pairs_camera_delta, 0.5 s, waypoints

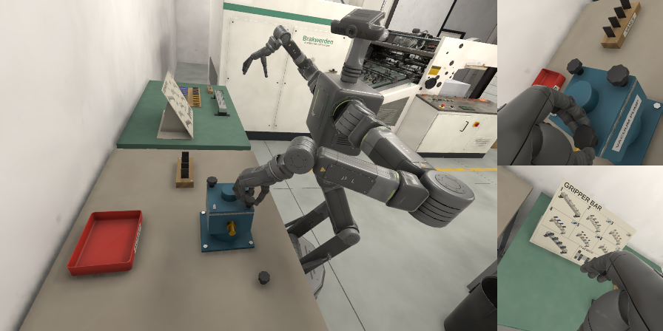R 36 -488 1267, -13 83 54, -99 -12 -5, 96, tips 15 -12 123, 21 106 124, 4 106 125, -13 107 122, -28 104 102. L 5 98 693, -13 83 54, 92 30 -25, 23, tips 15 -28 124, 24 -66 125, 6 -66 125, -10 -43 56, -22 -41 51. Base. Camera 641, 13 -83 -54

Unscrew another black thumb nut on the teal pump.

R: position x=+0 y=+0 z=+0 rotation rx=+0.0 ry=+0.0 rz=+0.0 | L: position x=+0 y=-1 z=+1 rotation rx=+6.5 ry=-43.5 rz=-28.4 grip=-14 thumb thumb_x=+4 thumb_y=-20 thumb_z=-6 index index_x=-2 index_y=+10 index_z=-3 middle middle_x=+0 middle_y=+8 middle_z=-3 ring ring_x=+0 ring_y=+0 ring_z=+0 little little_x=+0 little_y=+0 little_z=+0 | base forward=+0 left=+0 turn_left=+0.0
